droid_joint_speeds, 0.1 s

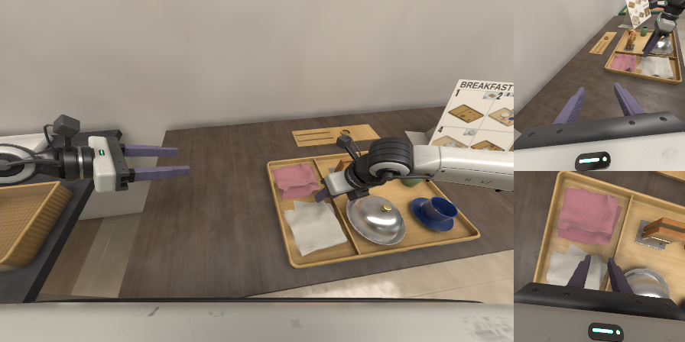R joints 85 59 -104 125 -115 68 56, 421 -220 883, 26 7 -96, 26 -97 0, 42. L joints 54 89 -67 126 -68 26 -36, 449 209 1020, 50 -68 -53, -80 -60 0, 70. Torso joints 398. Base. Head 0 52. Camera 145 0 1361, 62 0 -78, 0 -100 0

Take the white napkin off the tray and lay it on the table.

[-0.11, -0.05, -0.03, -0.09, -0.11, -0.09, 0.01, 0.67, 0.00, 0.00, 0.00, 0.00, -0.01, 0.00, 0.01, 0.45, 0.000, 0.000, 0.000, 0.00, 0.00, 0.00]
